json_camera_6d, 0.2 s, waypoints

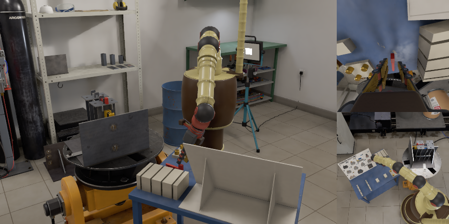R 66 220 1468, -31 78 54, -60 28 -75, 31. Base. Camera 1439, -1 -94 -34
{"arm": {"position": [0.066, 0.220, 1.468], "rotation": [0.733, 0.563, -0.382, -0.603, 0.279, -0.747], "gripper": 0.031}, "base": [0.000, 0.000, 0.000]}

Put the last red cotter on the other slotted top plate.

{"arm": {"position": [0.067, 0.237, 1.474], "rotation": [0.732, 0.566, -0.379, -0.602, 0.276, -0.750], "gripper": 0.031}, "base": [-0.001, 0.000, 0.000]}
